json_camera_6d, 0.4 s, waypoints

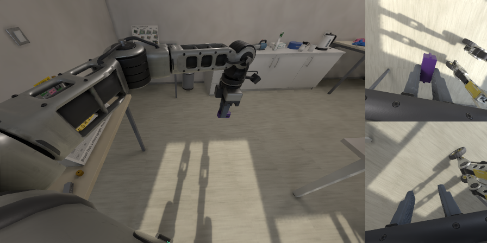R 442 180 239, 0 71 71, -64 55 -55, 44. L 158 -36 483, 1 70 71, -2 71 -70, 21. Base. Head 19 45. Camera 556, 0 -71 -71
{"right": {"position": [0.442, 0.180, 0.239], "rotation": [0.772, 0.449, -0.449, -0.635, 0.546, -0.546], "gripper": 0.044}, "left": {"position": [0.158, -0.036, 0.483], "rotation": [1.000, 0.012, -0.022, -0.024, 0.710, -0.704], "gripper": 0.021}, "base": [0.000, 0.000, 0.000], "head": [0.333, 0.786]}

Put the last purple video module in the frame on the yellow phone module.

{"right": {"position": [0.442, 0.179, 0.240], "rotation": [0.772, 0.449, -0.450, -0.635, 0.547, -0.546], "gripper": 0.044}, "left": {"position": [0.157, -0.037, 0.484], "rotation": [1.000, 0.012, -0.022, -0.024, 0.709, -0.705], "gripper": 0.000}, "base": [0.079, 0.009, 0.237], "head": [0.333, 0.786]}
